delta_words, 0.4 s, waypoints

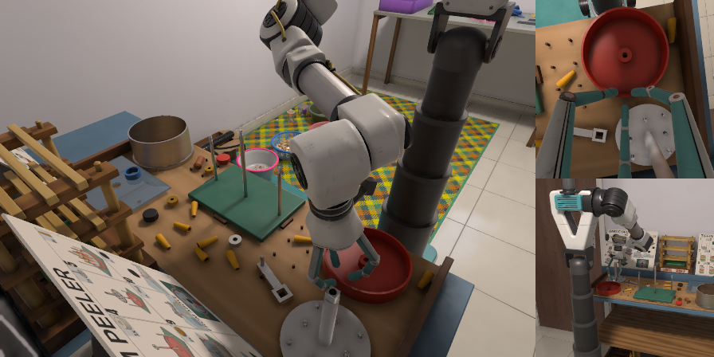R 123 505 380, 20 97 16, 19 13 -97, 28, tips 0 -21 199, 17 10 199, -17 10 199. Base. Camera 567, -1 60 80, 100 2 0

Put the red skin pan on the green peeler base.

R right 3 down 24 away 2 tipaway 0 close 5t500503500i497498500m503497500 B500500500
